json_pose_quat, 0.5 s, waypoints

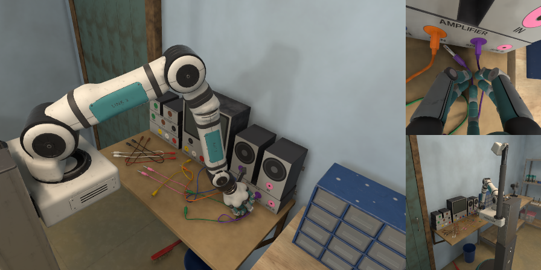R 595 -285 35, 51 -27 -82, -67 -72 -18, 20, tips 0 -18 147, 17 -6 147, 11 15 147, -11 15 146, -17 -6 147. Base. Camera -96 -623 853, 63 55 -55, 69 -72 7
{"arm": {"position": [0.595, -0.285, 0.035], "rotation": [0.027, 0.878, -0.372, 0.299], "gripper": 0.020, "thumb": [0.000, -0.018, 0.147], "index": [0.017, -0.006, 0.147], "middle": [0.011, 0.015, 0.147], "ring": [-0.011, 0.015, 0.146], "little": [-0.017, -0.006, 0.147]}, "base": [0.000, 0.000, 0.000]}

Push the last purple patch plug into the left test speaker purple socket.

{"arm": {"position": [0.595, -0.286, 0.018], "gripper": 0.017, "thumb": [0.000, -0.016, 0.146], "index": [0.016, -0.005, 0.146], "middle": [0.010, 0.013, 0.146], "ring": [-0.010, 0.014, 0.145], "little": [-0.015, -0.005, 0.146]}}
